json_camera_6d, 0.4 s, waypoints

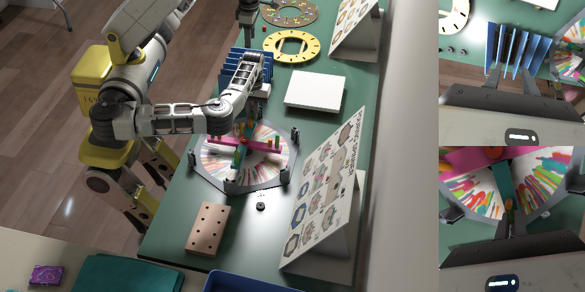R 110 -103 1738, 3 77 63, -96 -16 24, 12. L 106 -375 1802, 5 71 71, -27 69 -67, 41. Base. Camera 1227, -5 -71 -70
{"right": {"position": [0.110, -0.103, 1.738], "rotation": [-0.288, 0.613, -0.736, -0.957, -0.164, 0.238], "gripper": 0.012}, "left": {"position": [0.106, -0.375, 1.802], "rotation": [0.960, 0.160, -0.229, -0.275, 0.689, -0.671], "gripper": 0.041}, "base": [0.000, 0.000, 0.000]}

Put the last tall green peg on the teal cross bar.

{"right": {"position": [0.109, -0.108, 1.729], "rotation": [-0.286, 0.659, -0.695, -0.957, -0.167, 0.236], "gripper": 0.032}, "left": {"position": [0.107, -0.375, 1.802], "rotation": [0.960, 0.160, -0.229, -0.275, 0.689, -0.671], "gripper": 0.041}, "base": [0.000, 0.000, 0.000]}
